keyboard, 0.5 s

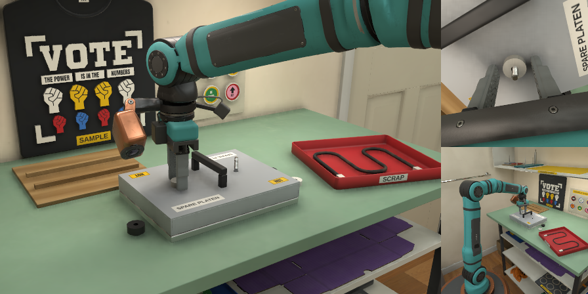R -75 370 851, 0 100 0, 36 0 -93, 44. Camera 432, 1 34 94, 100 -2 0

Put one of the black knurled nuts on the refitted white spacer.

> a34 r31 s55 q16 z3
